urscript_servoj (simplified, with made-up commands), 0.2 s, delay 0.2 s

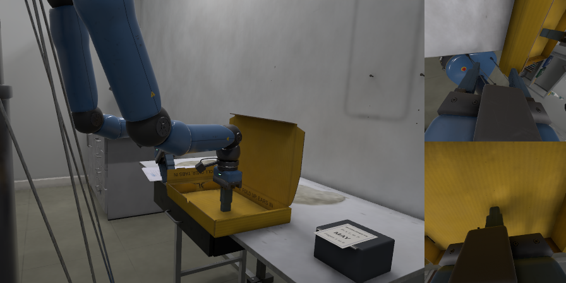R joints -24 17 70 0 -87 25, 494 -32 735, 1 0 -100, -1 -100 0, 0. L joints 27 3 86 36 -107 -22, 409 242 776, -1 -64 -77, -1 -77 64, 65. Torso joints 684. Base. Camera -4 -827 1087, 48 86 -15, 88 -48 4
right: servoj([-0.4148, 0.2886, 1.2286, -0.0004, -1.5142, 0.4285])
right: rq_move(255)
left: servoj([0.4691, 0.0550, 1.5032, 0.6306, -1.8667, -0.3905])
left: rq_move(78)
set_torso([0.684])
set_base([0.000, 0.000, 0.0000])

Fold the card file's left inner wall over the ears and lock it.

right: servoj([-0.4141, 0.2905, 1.1961, 0.0016, -1.4834, 0.4277])
left: servoj([0.3464, 0.0853, 1.4728, 0.6673, -1.7941, -0.2893])
left: rq_move(76)
